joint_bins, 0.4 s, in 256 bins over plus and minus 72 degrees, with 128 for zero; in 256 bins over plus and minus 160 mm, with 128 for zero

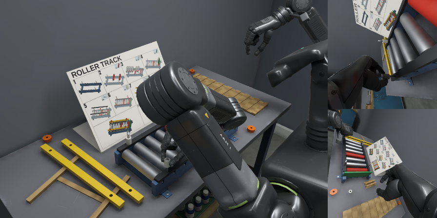R joints 127 74 -67 93 120 -91 -17, 447 -350 283, 11 14 -98, 63 75 18, 9, tips 15 30 124, 16 64 126, 6 43 74, -10 40 66, -21 39 60. L joints 150 12 -117 129 94 -108 102, 391 169 115, -7 68 -73, -96 -25 -14, 5, tips 16 -32 124, 16 -59 125, 6 -45 64, -10 -42 56, -22 -42 51. Torso joints 144. Base. Camera 1 607 693, 57 -60 -56, -72 -70 2

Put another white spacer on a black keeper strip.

128 128 128 128 128 128 128 24 128 128 128 128 128 128 128 128 128 128 128 128 128 128 128 124 126 126 129 126 129 133 0 127 136 131 127 119 131 128 128 128 128 128 128 128 128 128 128 128 128 128
